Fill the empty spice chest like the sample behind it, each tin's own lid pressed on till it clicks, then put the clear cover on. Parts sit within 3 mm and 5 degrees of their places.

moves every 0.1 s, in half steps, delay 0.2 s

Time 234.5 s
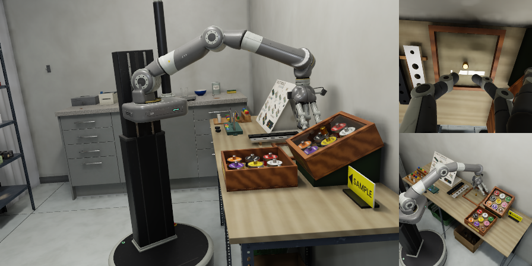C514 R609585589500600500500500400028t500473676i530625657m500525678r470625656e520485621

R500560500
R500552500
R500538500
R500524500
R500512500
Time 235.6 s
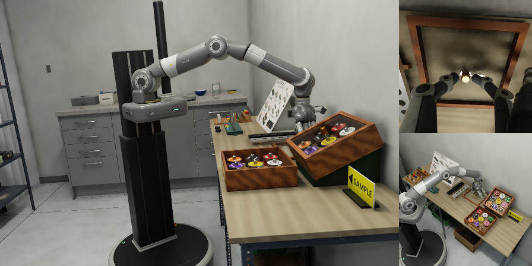C514 R609604589500600500500500400028t500473676i530625657m500525678r470625656e524494620

Rm500496500
Rt500504500
Rt500504500m500496500
Rt500504500m500496500
Rt500504500
Rt500501500m500499500
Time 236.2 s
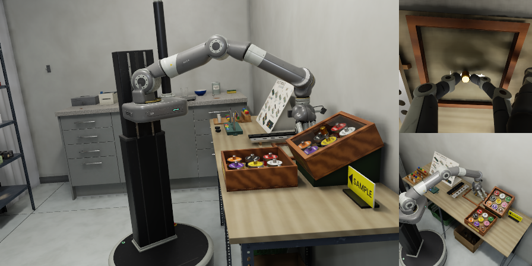C514 R609604589500600500500500400019t500478676i530625657m500520678r470625656e524494620

Rt500510496i500496503m500483493r500496503
R500496500t500521490i500493506m500467483r500493506
R500482500t500529485i500493506m500457475r500493506
R500460500i500492506m500459476r500492506
R497432500t500528486i500492506m500458476r500492506
R494410500i500492506r500492506
R491396498i500492505r500492505
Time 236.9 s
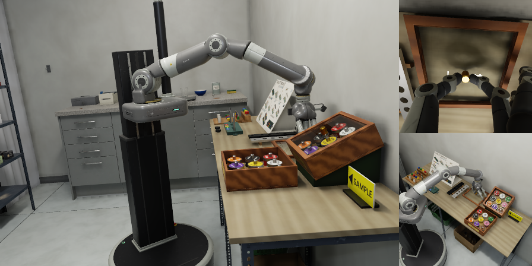C514 R609600589500600500500500400013t500481675i530617664m500517677r470617663e523492620

R486396498500500500500i500492505r500492505
R476398495i500492505r500492505
R464402493i500492504r500492505
R447414488
R428430482
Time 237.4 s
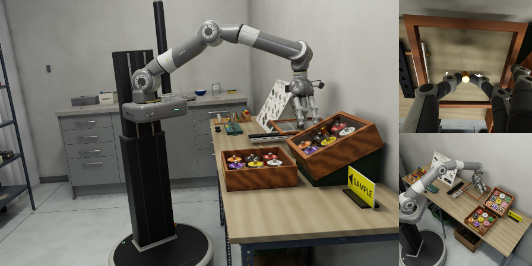C514 R605574589501600500500500400013t500481675i530604672m500517677r470605672e516477622

R412456476i500495502r500499500
R403478471
R405494460
R411498450r500497501
R419500435
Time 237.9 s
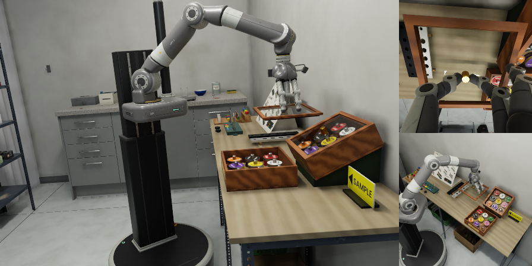C514 R585558584501600500500500400013t500481675i530596676m500517677r470599675e500456623

R428498424
R437498417m500458475r500498501
R444498412
R451498407
R456498404
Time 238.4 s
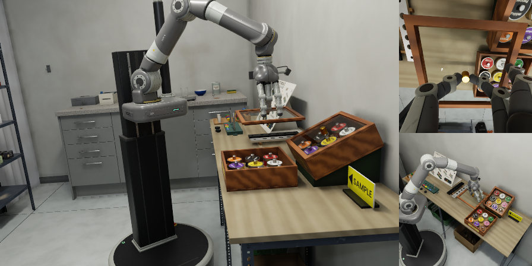C514 R564558566501600500501500400013t500481675i530594676m500517677r470596676e489449617

R459502404
R461506405
R462512409
R464524416
R474538435
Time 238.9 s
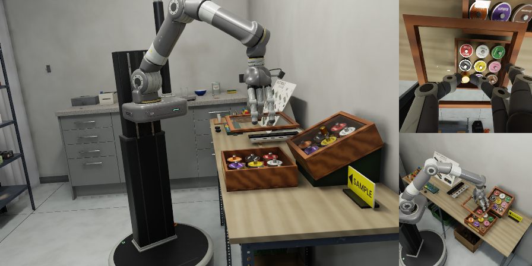C514 R551559540500600500501500400013t500481675i530594676m500517677r470595676e487453605

R483546459
R492540482
R498528496
R502514501
R502506501
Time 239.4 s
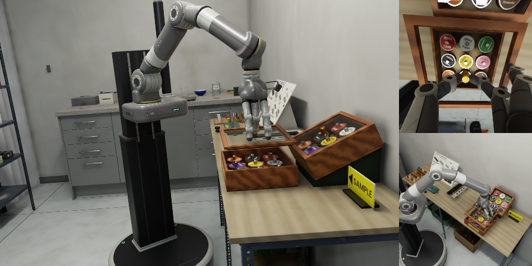C514 R545569524500600501500501400013t500481675i530594676m500517677r470595676e489460595

hold
hold
hold
R499516502496500499500
R499536502492500501500e515504510
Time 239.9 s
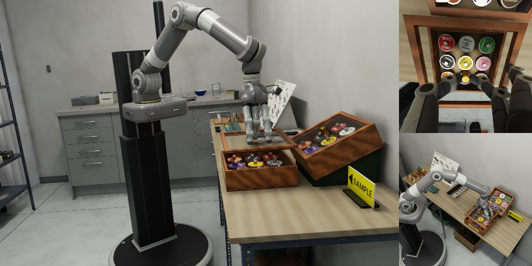C514 R545571524500600500500500400013t500481675i530594676m500517677r470595676e489461595

R499548502e520514504
R500552500497502500500
R497542500500502500500
R497526500
R500514500
